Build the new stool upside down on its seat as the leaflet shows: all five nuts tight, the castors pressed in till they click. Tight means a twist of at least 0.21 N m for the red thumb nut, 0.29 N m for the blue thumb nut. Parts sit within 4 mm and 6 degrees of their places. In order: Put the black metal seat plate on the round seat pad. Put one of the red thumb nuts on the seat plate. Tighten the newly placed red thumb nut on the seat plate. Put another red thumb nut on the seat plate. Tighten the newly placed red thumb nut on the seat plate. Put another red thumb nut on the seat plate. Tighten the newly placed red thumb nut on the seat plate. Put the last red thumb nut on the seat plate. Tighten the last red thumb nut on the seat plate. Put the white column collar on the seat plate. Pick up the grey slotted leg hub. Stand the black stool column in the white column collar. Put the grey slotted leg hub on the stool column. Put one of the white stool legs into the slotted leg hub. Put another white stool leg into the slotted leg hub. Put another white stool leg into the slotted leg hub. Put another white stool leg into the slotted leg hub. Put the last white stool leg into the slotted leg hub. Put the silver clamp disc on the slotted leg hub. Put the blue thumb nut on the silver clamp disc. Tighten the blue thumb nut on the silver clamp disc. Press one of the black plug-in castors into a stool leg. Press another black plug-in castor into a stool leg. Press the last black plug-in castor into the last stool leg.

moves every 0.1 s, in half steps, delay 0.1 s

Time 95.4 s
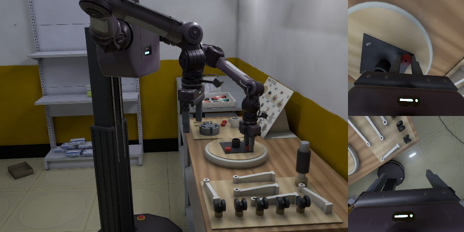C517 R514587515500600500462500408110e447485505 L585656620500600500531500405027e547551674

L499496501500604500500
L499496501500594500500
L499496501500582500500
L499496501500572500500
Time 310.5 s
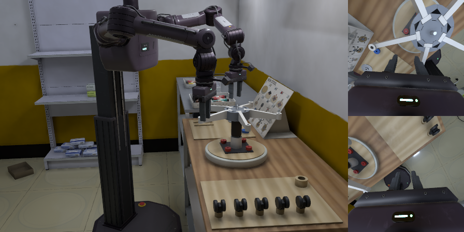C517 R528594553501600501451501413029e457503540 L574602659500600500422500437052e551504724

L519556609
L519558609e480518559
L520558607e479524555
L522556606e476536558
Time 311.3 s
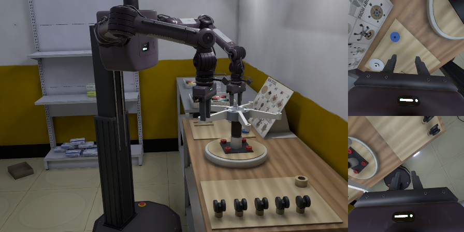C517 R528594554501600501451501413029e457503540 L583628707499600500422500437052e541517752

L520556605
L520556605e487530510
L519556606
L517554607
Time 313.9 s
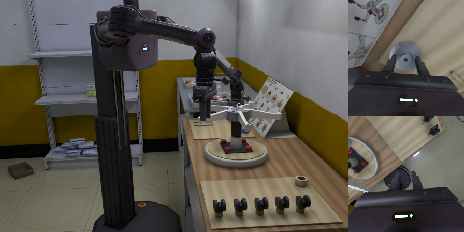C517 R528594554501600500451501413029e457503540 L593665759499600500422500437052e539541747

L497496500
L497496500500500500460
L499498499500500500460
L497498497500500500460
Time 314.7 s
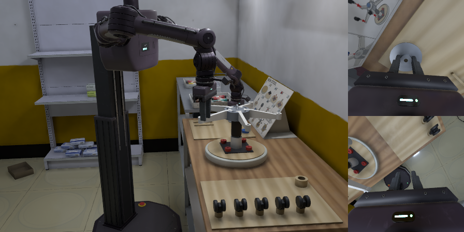C517 R528594554501600500451501413029e457503540 L593665759500600500422500437031e539541747

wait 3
L496472499
L496444499
L497426497
L491416489
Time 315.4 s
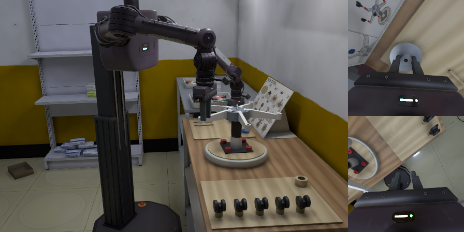C517 R528594554501600500451501413029e457503540 L593660759500600500422500437031e538536751

L483408466
L473404442
L467410419
L463420407
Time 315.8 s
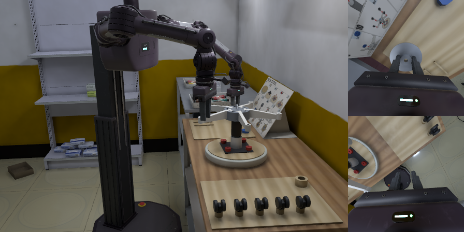C517 R528594554501600500451501413029e457503540 L590641752501600500422501437031e532523762

L463430398
L464436394
L467442391
L469446390
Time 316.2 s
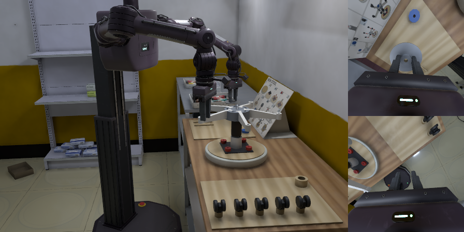C517 R528594554501600500451501413029e457503540 L583625730501600500422501437031e529518766

L473448386
L474452384
L478454383
L481456383
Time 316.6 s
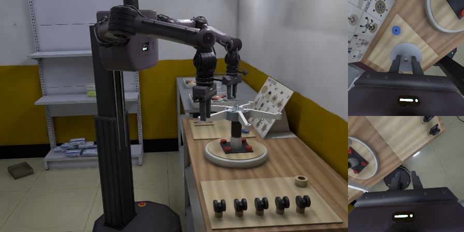C517 R528594554501600500451501413029e457503540 L577614706500600500422500437031e535517760

L485458381e552482419
L487460380e551466406
L493462380e545454395
L497464381e536456387
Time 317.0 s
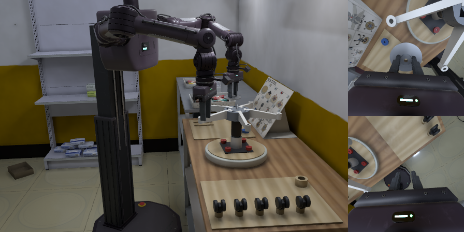C517 R528594554501600500451501413029e457503540 L575606679500600500422500437031e546512743

L500466387e525460390
L500470398e517478395
L501478422e508490421
L501486448
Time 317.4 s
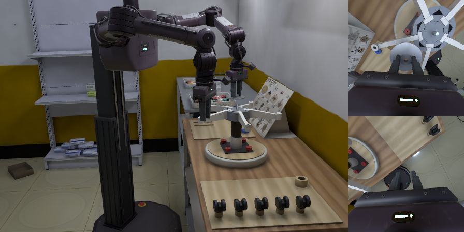C517 R528594553501600501451501413029e457503540 L575599654500600500422500437031e552504720

L501490476
hold
L499498504
hold
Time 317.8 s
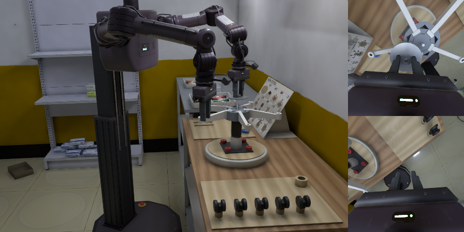C517 R528594553501600501451501413029e457503540 L575597646500600500422500437031e552503713

hold
hold
hold
L499498504
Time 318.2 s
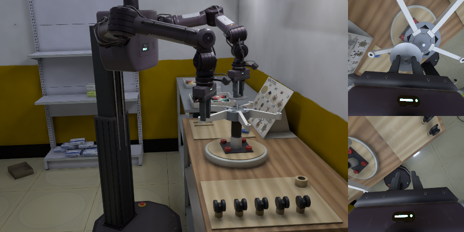C517 R528594553501600501451501413029e457503540 L576597647500600500422500437031e552503713

hold
hold
hold
L493500479
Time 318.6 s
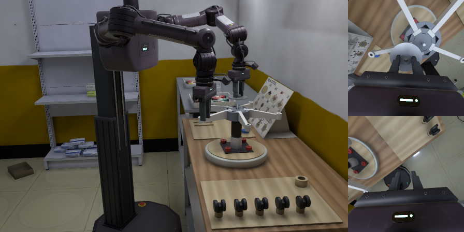C517 R528594553501600501451501413029e457503540 L576597647500600500422500437031e552503713

L487502456
L484502442
L484504439
L486508455
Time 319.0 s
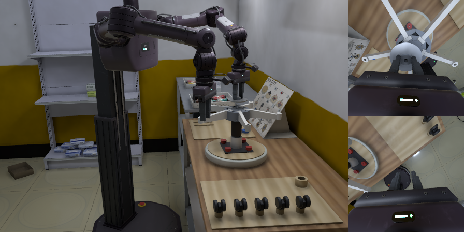C517 R528594553501600501451501413029e457503540 L574598637500600500422500437031e552504706

L490510476
L496506493
hold
hold
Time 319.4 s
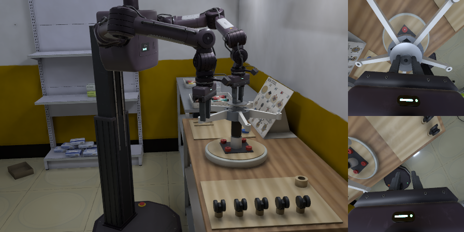C517 R528594553501600501451501413029e457503540 L572600631500600500422500437031e552506699

hold
hold
L499502501
L497506503
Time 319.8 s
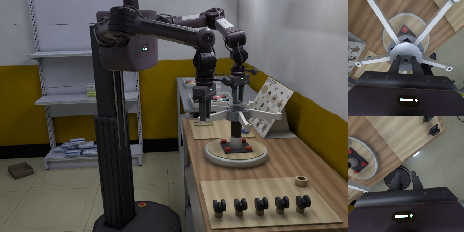C517 R528594553501600501451501413029e457503540 L572601631500600500422500437031e552506699

L497506503
L499506504
L500506503
L499508501
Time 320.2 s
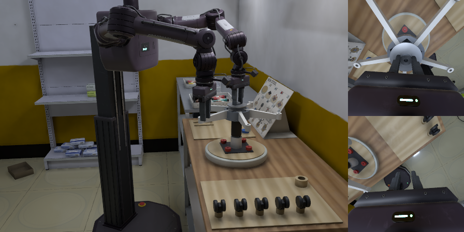C517 R528594553501600501451501413029e457503540 L572603632500600500422500437031e552507699

L497508503
L497508503
L499508504
L499508504
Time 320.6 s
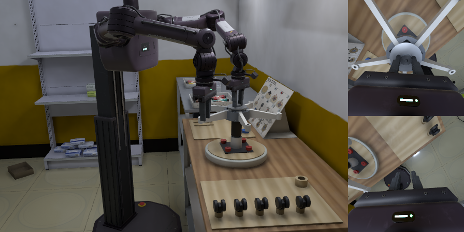C517 R528594553501600501451501413029e457503540 L572605631500600500422500437031e552509698

L497508503
L497508503
hold
hold
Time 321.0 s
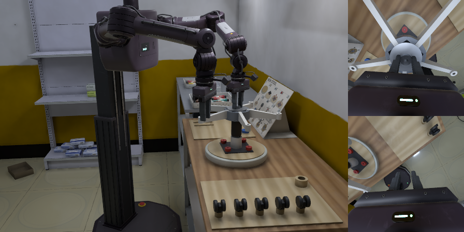C517 R528594553501600501451501413029e457503540 L572607631500600500422500437030e552510698

L499498501
hold
hold
hold
hold
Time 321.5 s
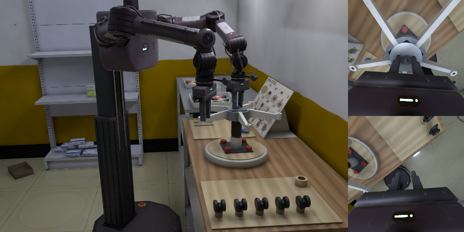C517 R528594553501600501451501413029e457503540 L572607631500600500422500437030e552510698

hold
hold
hold
L497498503500500500517
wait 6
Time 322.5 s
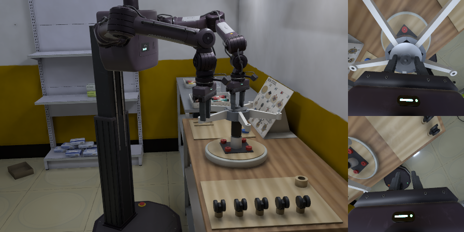C517 R528594553501600501451501413029e457503540 L572607631500600500422500437047e552510698

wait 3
L499498504
hold
hold
L499496504
L499476507
L499458516500498500515
L500456551500490500500e502468547
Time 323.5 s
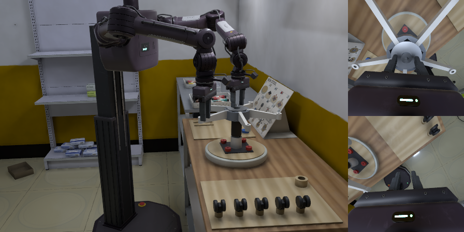C517 R528594553501600501451501413029e457503540 L572603632500600500422500437047e552509699

L500468588500482500500e502468578
L509494610500476500500e499484592
L515518616499474501500
L519538614499476501500
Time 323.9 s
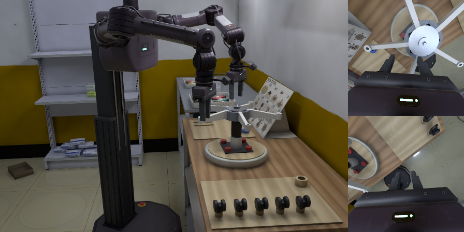C517 R527594553501600501451501413029e457503540 L573599651501600500432500427062e552503715

L526548607500476500500
L530556600503476500500
L533560595500478500500
L534568590500478500500
